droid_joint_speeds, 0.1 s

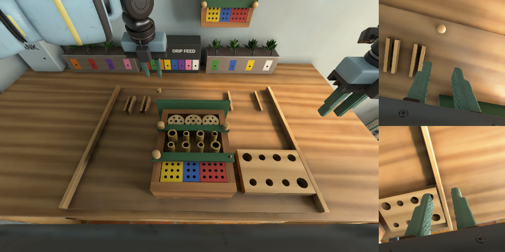R joints 152 65 -110 114 106 -93 47, 446 -340 165, 1 0 -100, -2 -100 0, 28. L joints 133 20 -99 71 96 -83 50, 638 118 139, 16 -1 -99, -1 -100 0, 30. Torso joints 377. Base. Head 0 53. Camera 199 0 431, 60 0 -80, 0 -100 0

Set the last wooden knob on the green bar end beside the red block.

[0.00, 0.00, 0.00, 0.01, 0.00, 0.00, 0.01, 0.75, -0.32, -0.21, -0.04, -0.60, -0.19, 0.31, -0.35, 0.73, 0.001, 0.000, 0.000, 0.00, 0.00, 0.00]
